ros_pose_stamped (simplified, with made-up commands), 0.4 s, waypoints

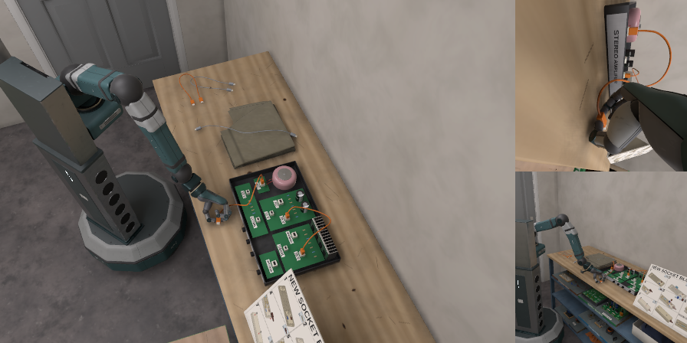R -15 -653 2, -56 -47 -68, 64 -77 0, 5, tips 17 32 106, 18 59 108, 6 44 70. Base. Camera -529 -1149 1410, 47 30 -83, 54 -84 0
pose: {position: {x: -0.0152, y: -0.6525, z: 0.0025}, orientation: {x: 0.863, y: 0.309, z: -0.376, w: 0.137}}
gripper: {position: 0.0048}
thumb: {thumb_x: 0.0174, thumb_y: 0.0316, thumb_z: 0.1064}
index: {index_x: 0.0181, index_y: 0.0591, index_z: 0.1083}
middle: {middle_x: 0.0062, middle_y: 0.0437, middle_z: 0.0697}
base: {forward: 0.0000, left: 0.0000, turn_left: 0.000}

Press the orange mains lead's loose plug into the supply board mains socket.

pose: {position: {x: -0.0158, y: -0.6532, z: 0.0024}, orientation: {x: 0.838, y: 0.318, z: -0.414, w: 0.160}}
thumb: {thumb_x: 0.0172, thumb_y: 0.0312, thumb_z: 0.1063}
index: {index_x: 0.0182, index_y: 0.0569, index_z: 0.1076}
middle: {middle_x: 0.0062, middle_y: 0.0437, middle_z: 0.0710}
